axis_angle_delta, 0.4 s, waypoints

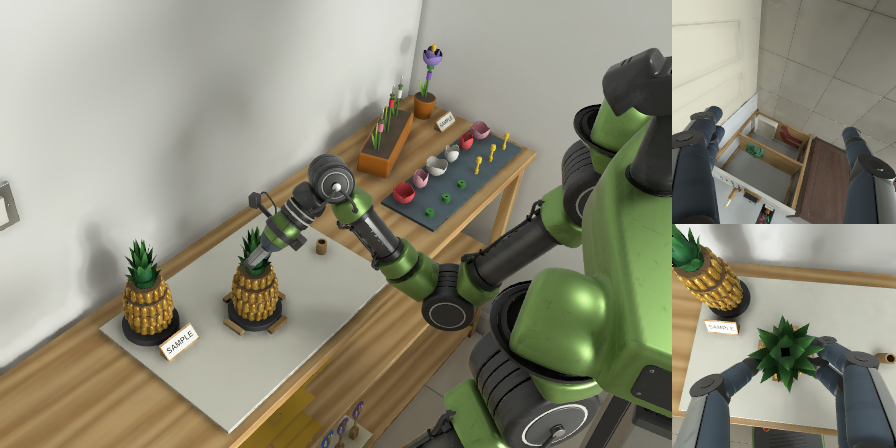R 622 -51 974, 51 -4 -86, -3 -100 3, 24, tips 0 -20 143, 12 24 145, -12 18 144. L 530 686 872, 33 34 -88, -94 6 -33, 126, tips 0 75 145, 12 -74 147, -12 -74 147. Camera 109 805 1953, 29 -69 -67, -90 -44 7

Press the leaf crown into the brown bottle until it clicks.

right position: 0.1 -0.1 -2.1; rotation: 0.01 0.99 0.10 0.6; gripper: 0.7; thumb: 0.0 2.9 -1.6; index: 0.0 -2.7 -1.0; middle: 0.0 -2.4 -1.0
left position: 0.1 0.0 0.0; rotation: 0.72 0.67 -0.20 0.1
